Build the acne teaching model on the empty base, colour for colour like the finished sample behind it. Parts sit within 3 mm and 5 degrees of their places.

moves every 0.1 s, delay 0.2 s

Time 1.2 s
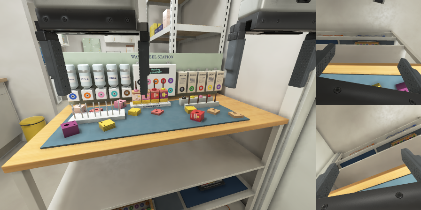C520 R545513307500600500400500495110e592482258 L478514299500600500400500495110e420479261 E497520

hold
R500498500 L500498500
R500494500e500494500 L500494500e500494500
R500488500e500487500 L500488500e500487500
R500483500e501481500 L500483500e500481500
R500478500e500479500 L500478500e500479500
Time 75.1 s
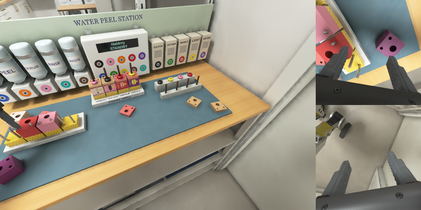C545 R579551284500600500561500580064e628529242 L389583297501600500462501407068e369532227 E497545

L496520488499510500500
L499510496
hold
hold
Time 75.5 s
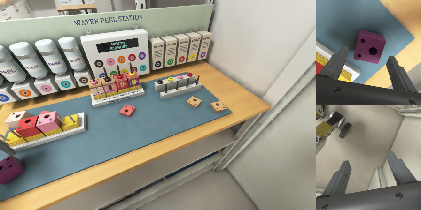C545 R579551284500600500561500580064e628529242 L385596286500600500435500424068e370540215 E497545

hold
L500507501
L500515501
L500520500
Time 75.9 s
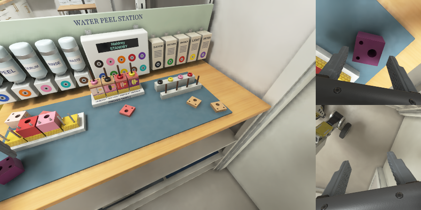C545 R579551284500600500561500580064e628529242 L385597286500600500435500424068e370539215 E497545

L500520500
L500516500
L500511500e499496502
L500506500e499495501
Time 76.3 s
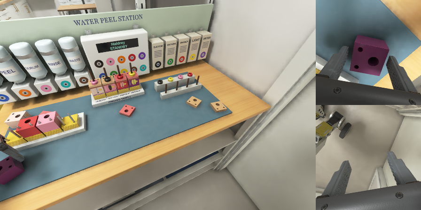C545 R579551284500600500561500580064e628529242 L385605286500600500435500424068e370538216 E497545

L500502500500500500476
hold
hold
hold
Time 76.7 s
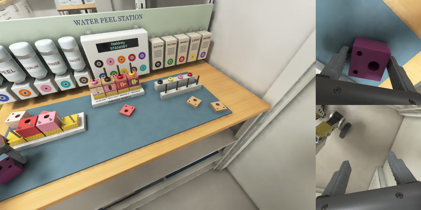C545 R579551284500600500561500580064e628528242 L385607286500600500435500424051e370537217 E497545

L500498500500501500500
L500488501500503500500
L500475503501506500490
L498460507500515500500
L496449512500526500500
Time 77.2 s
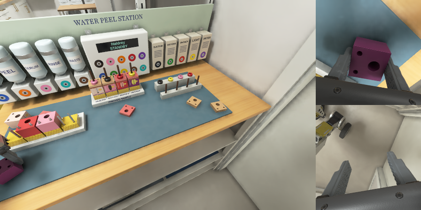C545 R579551284500600500561500580064e628528242 L385605286500600500433500425052e370537217 E497545

L494447516500535500500
L494454517500539500500
L494471518499540500500
L494487518500541500500
